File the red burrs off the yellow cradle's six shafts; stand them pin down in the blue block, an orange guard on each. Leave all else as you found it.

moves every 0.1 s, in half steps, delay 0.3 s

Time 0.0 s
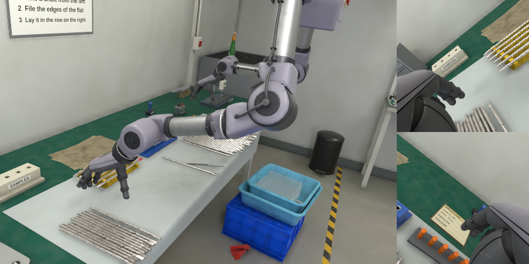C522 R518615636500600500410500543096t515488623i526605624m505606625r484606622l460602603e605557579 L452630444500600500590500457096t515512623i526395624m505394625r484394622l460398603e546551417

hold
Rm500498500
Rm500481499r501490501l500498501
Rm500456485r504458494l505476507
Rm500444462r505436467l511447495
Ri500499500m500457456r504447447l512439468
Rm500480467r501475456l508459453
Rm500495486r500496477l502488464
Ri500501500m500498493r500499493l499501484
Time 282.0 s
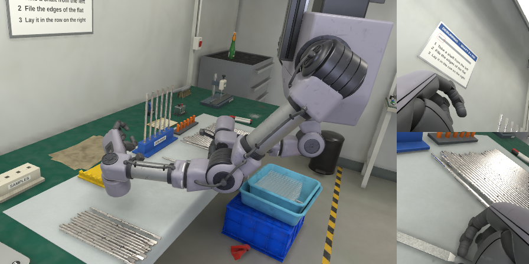C522 R530663560485598487513515598004t515530609i521552609m505545562r488543555l472540551e613609517 L454613503530509595571564471009t515471608i522437609m505457574r489460566l473462559e529600431

Rt500503499i501509502m500500506r500499505l500499504
Rl500499504
Ri500505503
Rt500501500i500505504m500500501
Ri500504504m500500501
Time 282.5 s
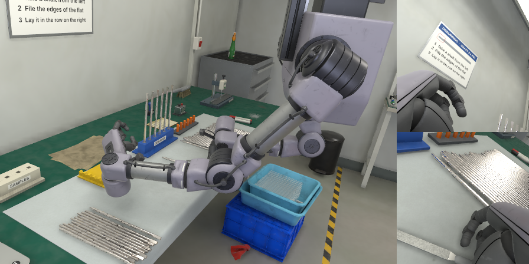C522 R530663560485598487513515598013t515527608i523566607m505544571r489540564l473538557e612609516 L454613503530509595571564471009t515471608i522437609m505457574r489460566l473462559e529600431

Ri500504504
Ri500504504
Ri500504504
Ri500504504
R500502500i500504503
R500494500i500504503
R500480500
R500456500i500502501
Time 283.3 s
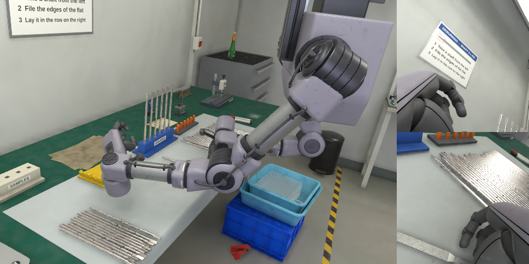C522 R530662560485598488513514598010t516529608i522565610m505544574r489540566l473538560e613608516 L454613504530509595571564471009t515471608i522437609m505457574r489460566l473462559e529600431

R500436500i500497498
R500438500i500496497
R498446500i500496498
R498464500i500498499
R500476500
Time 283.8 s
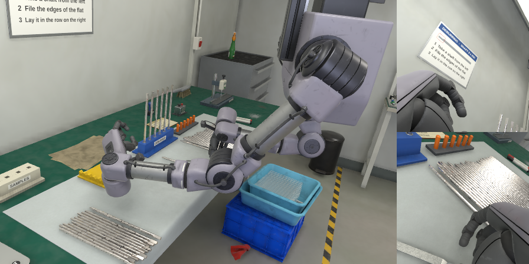C522 R530652560485598487513515598012t516529608i523567611m505544574r489540566l473538560e612609516 L454613503530509595571564471009t515471608i522437609m505457574r489460566l473462559e529600431

hold
R500498500
hold
hold
R500500500
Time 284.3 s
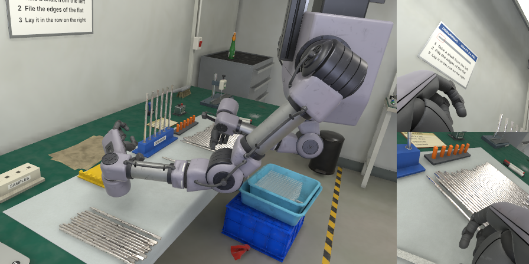C522 R530645560485598487513515598010t516529608i522564610m505544574r489540566l473538560e611609515 L454613504530509595571564471009t515471608i522437609m505457574r489460566l473462559e529600431

hold
Rt500497504i500504506m500500504
Rt499487512i501517514m500504522
Rt499474516i503532515m500526543
Rt500466511i503532508m500552545
Rt501471504i502524501m500553529
Rt501483499m500535509
Rm500519500
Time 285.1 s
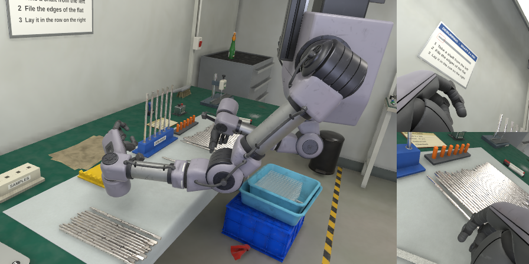C522 R530645560485598487513515598045t514511623i524589626m505555607r489540566l473538560e610609515 L454613503530509595571564471009t515471608i522437609m505457574r489460566l473462559e529600431

hold
hold
R491500515502494500500t500501500i500496501m500498500
R482500531502486500500t500504501i499493501m500493500
R470498555504476499500t500508501i499490501m500489500
